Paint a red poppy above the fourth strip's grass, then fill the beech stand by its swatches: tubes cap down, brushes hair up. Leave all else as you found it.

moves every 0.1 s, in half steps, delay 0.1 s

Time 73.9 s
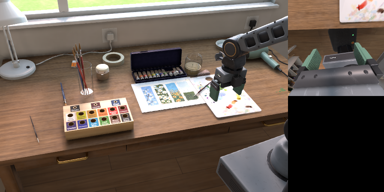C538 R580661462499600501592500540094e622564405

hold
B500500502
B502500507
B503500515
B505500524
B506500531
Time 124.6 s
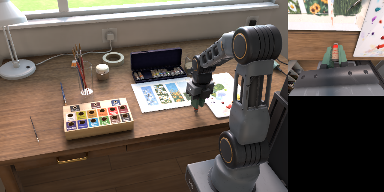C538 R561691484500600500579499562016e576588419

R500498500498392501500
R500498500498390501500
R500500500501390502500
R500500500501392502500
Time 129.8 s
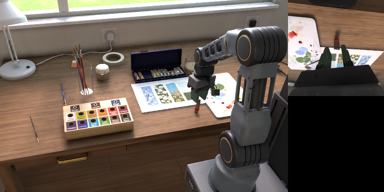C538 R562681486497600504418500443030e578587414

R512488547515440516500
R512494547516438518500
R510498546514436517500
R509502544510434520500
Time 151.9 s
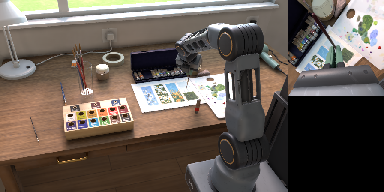C538 R558675525521587544590500457004e570593431

R498500501505500497500
R496502505510500493500
R493504507520500490500
R492506510527500487500
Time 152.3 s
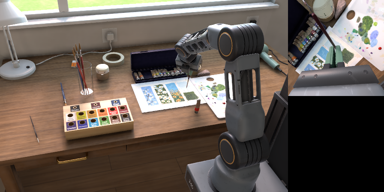C538 R557676525524584548590499456004e569593431

R492506510529500486500
R491508508526500488500
R494510506516500495500
R497510502506498498500
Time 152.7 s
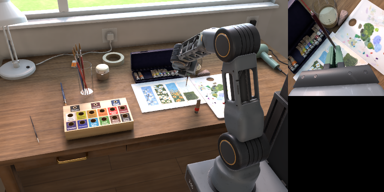C538 R555677527531572563590500456004e567593432

R500510500
R500506500
R500504500
hold
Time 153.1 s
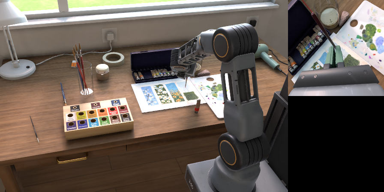C538 R555679527530570564590500457004e567594432

hold
R499498503
R500494504
R499498506
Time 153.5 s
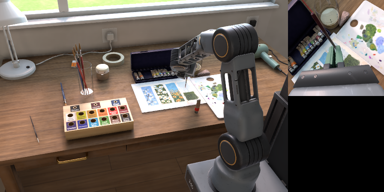C538 R555678528530571564590500457004e567594432

R499504503
R498506501
R500502500
R499498498
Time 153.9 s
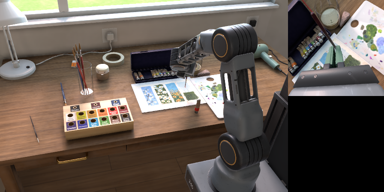C538 R555679528530571564590500457004e566594433

R497494495
R497498495
R498504497
hold
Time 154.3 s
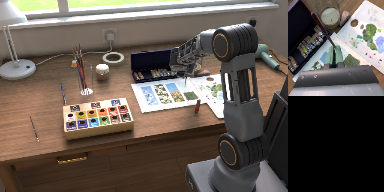C538 R554679527530571564590500457004e566594432

hold
R501498497
R502494496
R504498495
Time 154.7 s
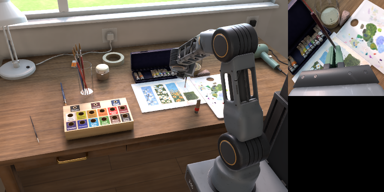C538 R555678527530571564590500457004e567593432

R503504498
R502506499
hold
R503496501
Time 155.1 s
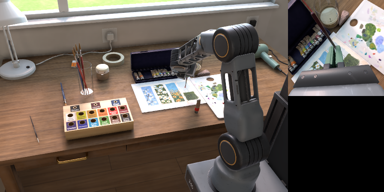C538 R555679527530571564590500457004e567593432

R506494501
R506498501
R503506501
R501508502
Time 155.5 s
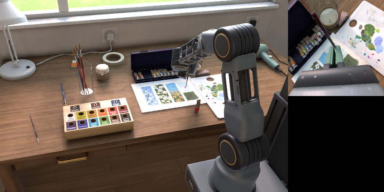C538 R556679527530571564590500457004e567593432

R501502502
R501496502
R500494504
R500498507
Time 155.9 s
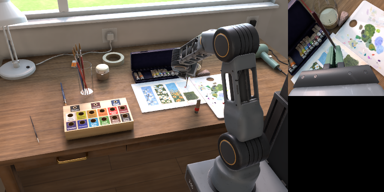C538 R556678527530571564590500457004e567593432

R500506504
R499506503
hold
R499496503
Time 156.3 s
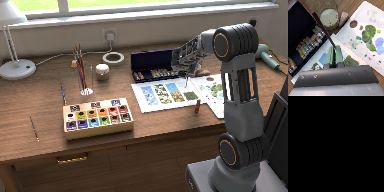C538 R556679528530571564590500457004e567594433

R499494506
R500498507
R500506504
R499506503
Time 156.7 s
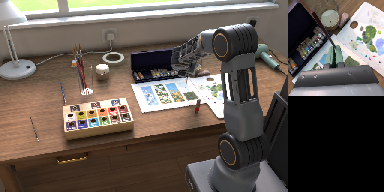C538 R556679529530571564590500457004e567594433

hold
R494496499
R489494498
R489498498
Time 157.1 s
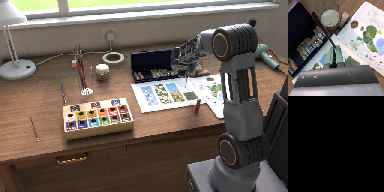C538 R555678529530571564590500457004e566594433

R492506498
R497506499
hold
R501496494
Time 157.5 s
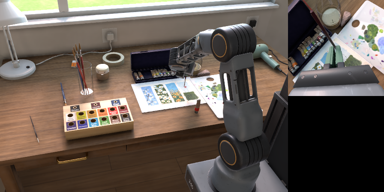C538 R554679529530571564590500457004e566594433

R501494490
R498498489
R500506493
R500506496
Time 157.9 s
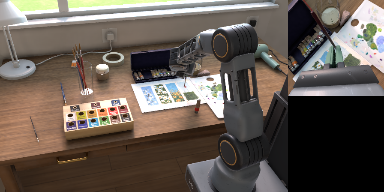C538 R554679527530571564590500457004e566594432

R502500499
R503496498
R509494496
R509498496
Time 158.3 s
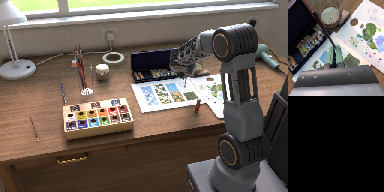C538 R555678526530571564590500457004e567593431

R508506497
hold
R503502501
R503496505
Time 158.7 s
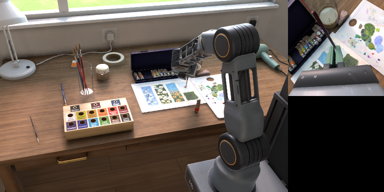C538 R556679526530571564590500457004e567593431

R508492509
R507498507
R503506505
R502508503
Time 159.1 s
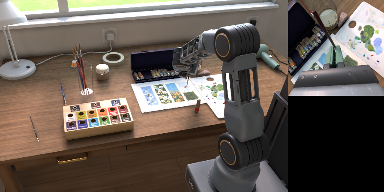C538 R557679528530571564590500457004e567593432

R501502502
R499496503
R499492506
R500498507
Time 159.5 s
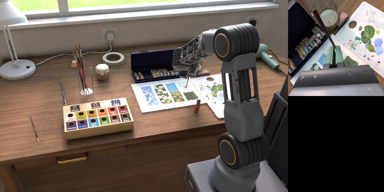C538 R557678528530571564590500457004e567594432

R500506504
hold
hold
R501496494
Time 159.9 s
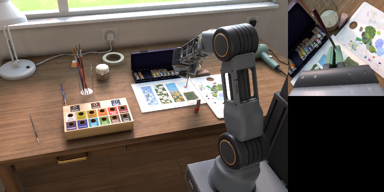C538 R557679529530571564590500457004e567594433

R500492488
R500496488
R497506492
hold
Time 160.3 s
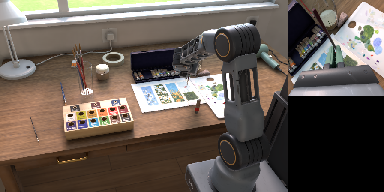C538 R557678527530571564590500457004e567593432

hold
R496496498
R489492498
R489498498
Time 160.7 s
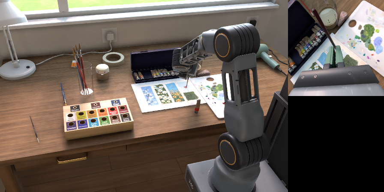C538 R556678527530571564590500457004e567593431

R492506498
R497508499
hold
hold
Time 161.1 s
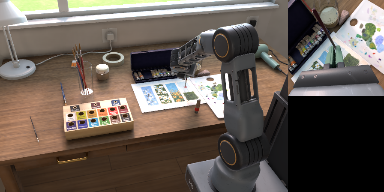C538 R555679526530571564590500457004e567593432

hold
R500500500
R502492499
R507482496
R533480481494502502500
R564486463489502505500
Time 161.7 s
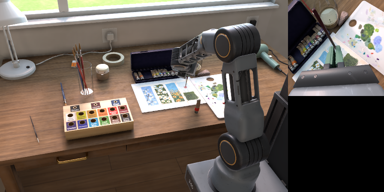C538 R558676525530572562590500457004e569592429

R586492452485500507500
R593498445484500508500
R596500443482500509500
R596500443482500509500
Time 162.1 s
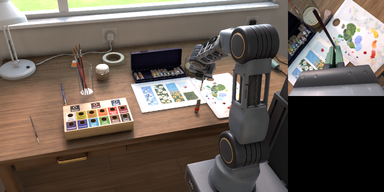C538 R577675514526580554590500457004e577588418

R592500447483500506500
R584500453484500505500
R563500464489500505500
R540500477492502503500
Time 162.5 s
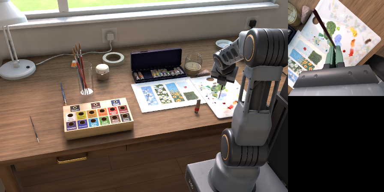C538 R594675504521586546590501457004e581586410

R517500489
R505500497
hold
hold
R498502497508500495500
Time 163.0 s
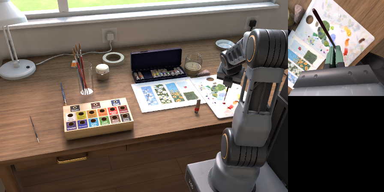C538 R596675502522587544590500456004e581586409

R497504492518500491500
R497506488521500489500
R497506488521500489500
R495506489521498491500
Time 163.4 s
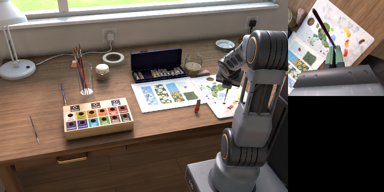C538 R596676501527580554590499456004e580586405

R496508493514498496500
R497510499
R498508501
R500506500
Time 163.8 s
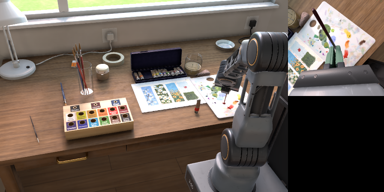C538 R595678500529574560590500457004e580586405

hold
hold
hold
hold
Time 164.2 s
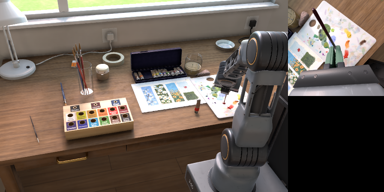C538 R595679499529574560590500457004e580586406

R500502500
hold
hold
hold
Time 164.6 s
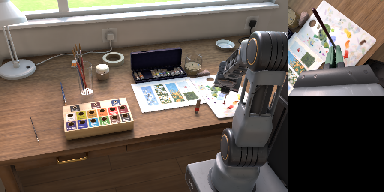C538 R595679499529574560590500457004e580586406

hold
hold
hold
R502502499
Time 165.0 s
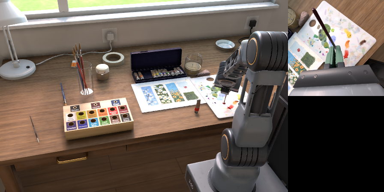C538 R595679499529574560590500457004e580586406

hold
R502502499
hold
hold
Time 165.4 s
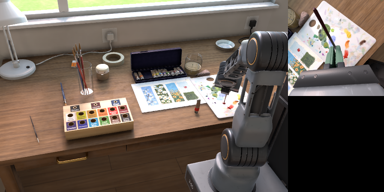C538 R595679499529574560590500457004e580586405

hold
R498500501
R492490505
R478482514497500502500
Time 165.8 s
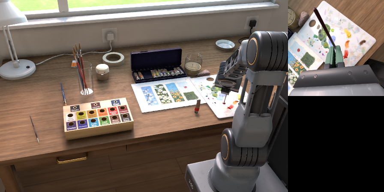C538 R595678499529574560590500457004e580586405

R447482536492500503500
R415492560491500504500
R396498572489500505500
R395500570487500506500
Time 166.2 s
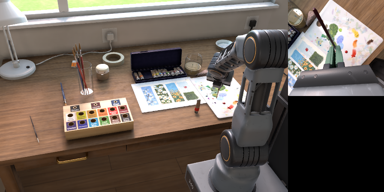C538 R582676508528578556590499456004e578587415

R399498568488498508500
R407500563490498507500
R431500547492500505500
R456500531495500503500
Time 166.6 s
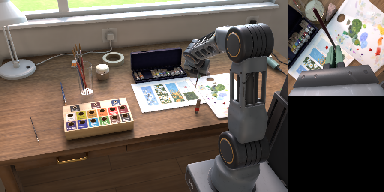C538 R562676522524584549590499457004e571591429

R479498516
hold
hold
hold
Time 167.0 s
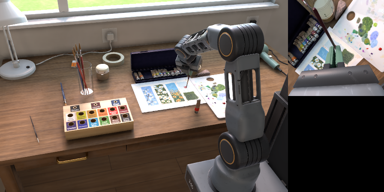C538 R558676525523585548590500457004e570592431

hold
R498502501507500496500
R496502505516500492500
R492506510527500487500
R492508513532500484500
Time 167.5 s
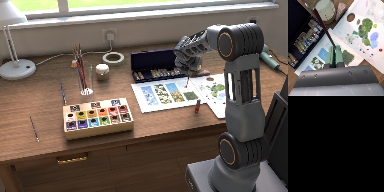C538 R557676526526580554590500457004e569592431

R491512508526500488500
R493512504516500495500
R499510503
R500508500
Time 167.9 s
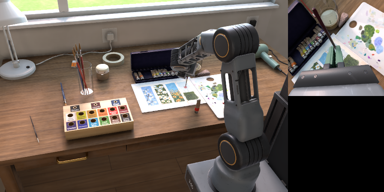C538 R555678527532568566590500456004e566594432

R502504499
hold
hold
R496498500
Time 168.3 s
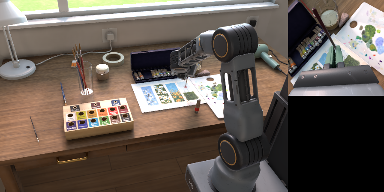C538 R556679527532568566590500456004e566594432

R489494502
R491498504
R494506502
hold
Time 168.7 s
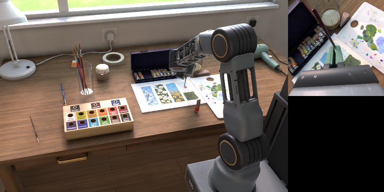C538 R554679528532568566590500456004e566594433

R498502501
R503498505
R508494509
R508498509
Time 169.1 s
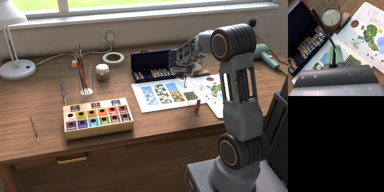C538 R555678529532568566590500456004e566594433

R506504506
R502506503
R501502502
R498498501
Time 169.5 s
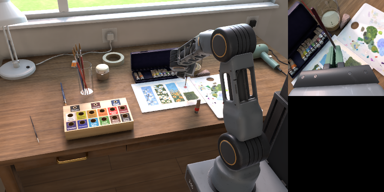C538 R555679529532568566590500456004e566594434

R494494502
R494498502
R496504500
R498506501
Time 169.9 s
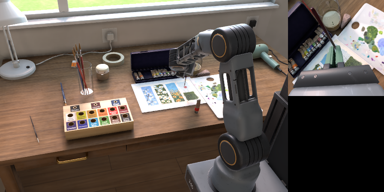C538 R554679530532568566590500456004e566595434

hold
R499496498
R497494495
R495498496
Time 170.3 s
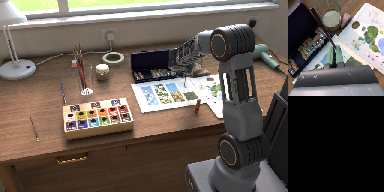C538 R554678529532568566590500456004e566594434

R496506498
hold
R501502497
R500496493
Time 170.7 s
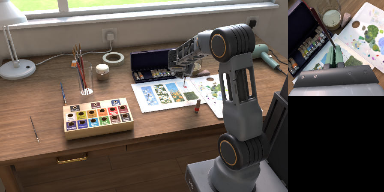C538 R554679529532568566590500456004e565595434

R500494488
R498498489
R498506494
R501506497
